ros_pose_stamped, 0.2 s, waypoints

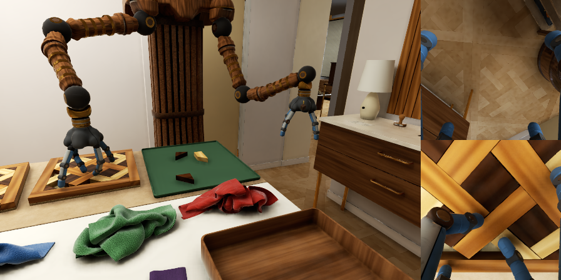R 592 -599 52, 0 0 -100, 75 66 0, 38, tips 0 -28 179, 117 0 177, 0 30 178, -116 0 177. L 680 392 117, 0 0 -100, 0 -100 0, 195, tips 0 110 179, 110 0 179, 0 -110 179, -110 0 179. Base. Camera 1557 -540 466, -85 41 -32, 43 90 1
right_pose: {position: {x: 0.5920, y: -0.5988, z: 0.0516}, orientation: {x: -0.412, y: -0.911, z: 0.001, w: 0.001}}
right_gripper: {position: 0.0384}
right_thumb: {thumb_x: 0.0000, thumb_y: -0.0282, thumb_z: 0.1786}
right_index: {index_x: 0.1169, index_y: -0.0002, index_z: 0.1770}
right_middle: {middle_x: -0.0002, middle_y: 0.0299, middle_z: 0.1783}
right_ring: {ring_x: -0.1159, ring_y: 0.0000, ring_z: 0.1771}
left_pose: {position: {x: 0.6798, y: 0.3916, z: 0.1174}, orientation: {x: -1.000, y: 0.000, z: 0.001, w: 0.001}}
left_gripper: {position: 0.1954}
left_thumb: {thumb_x: 0.0000, thumb_y: 0.1097, thumb_z: 0.1788}
left_index: {index_x: 0.1097, index_y: 0.0000, index_z: 0.1788}
left_middle: {middle_x: 0.0000, middle_y: -0.1098, middle_z: 0.1788}
left_ring: {ring_x: -0.1098, ring_y: 0.0000, ring_z: 0.1788}
base: {forward: 0.0000, left: 0.0000, turn_left: 0.000}

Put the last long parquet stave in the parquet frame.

right_pose: {position: {x: 0.5911, y: -0.5963, z: 0.0598}, orientation: {x: -0.412, y: -0.911, z: 0.001, w: 0.002}}
right_gripper: {position: 0.0452}
right_thumb: {thumb_x: 0.0000, thumb_y: -0.0327, thumb_z: 0.1785}
right_index: {index_x: 0.1334, index_y: -0.0002, index_z: 0.1675}
right_middle: {middle_x: -0.0002, middle_y: 0.0321, middle_z: 0.1785}
right_ring: {ring_x: -0.1324, ring_y: 0.0000, ring_z: 0.1681}
left_pose: {position: {x: 0.6797, y: 0.3917, z: 0.1174}, orientation: {x: -1.000, y: 0.000, z: 0.001, w: 0.000}}
